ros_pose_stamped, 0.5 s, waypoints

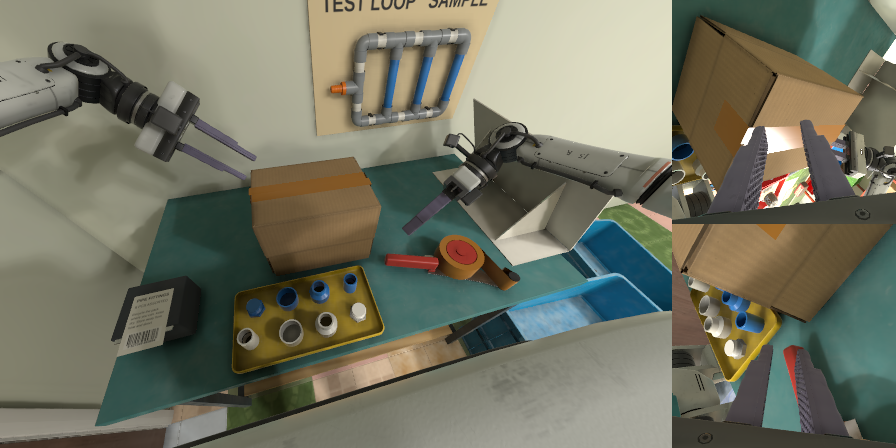R 430 -274 917, -13 71 -69, 49 -56 -67, 24. L 586 73 1049, -13 -73 -67, 57 -61 55, 35. Base. Head -14 50. Camera 144 -19 1338, 62 -16 -77, -24 -97 0
right_pose: {position: {x: 0.4300, y: -0.2742, z: 0.9166}, orientation: {x: -0.883, y: -0.258, z: -0.041, w: 0.389}}
right_gripper: {position: 0.0238}
left_pose: {position: {x: 0.5855, y: 0.0735, z: 1.0488}, orientation: {x: 0.880, y: 0.249, z: -0.177, w: 0.363}}
left_gripper: {position: 0.0350}
base: {forward: 0.0000, left: 0.0000, turn_left: 0.000}
head: {pan: -0.245, tilt: 0.874}

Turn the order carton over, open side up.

right_pose: {position: {x: 0.4693, y: -0.2577, z: 0.9231}, orientation: {x: -0.861, y: -0.026, z: 0.080, w: 0.502}}
left_pose: {position: {x: 0.5646, y: 0.1091, z: 1.0115}, orientation: {x: 0.756, y: 0.406, z: -0.317, w: 0.404}}
base: {forward: -0.0001, left: 0.0000, turn_left: 0.000}
